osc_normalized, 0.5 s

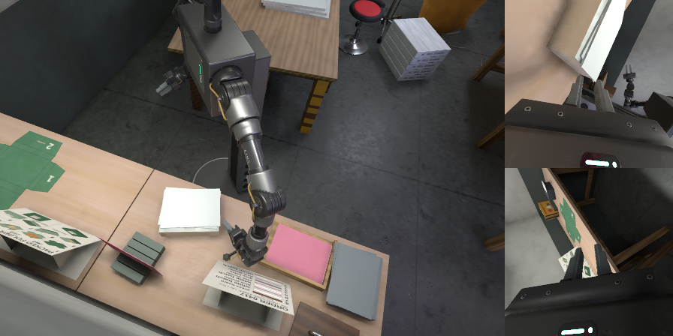R 257 -299 207, 87 0 -50, -50 0 -87, 22. L 198 504 104, 17 -89 -41, 8 -40 91, 22. Base. Camera 378 935 1386, -28 -44 -85, -91 41 8

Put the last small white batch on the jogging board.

[0.000, 0.000, 0.000, 0.000, 0.000, 0.000, 0.60, 0.066, -0.090, -0.127, -0.092, -0.017, 0.000, 0.60, 0.000, 0.000, 0.000]
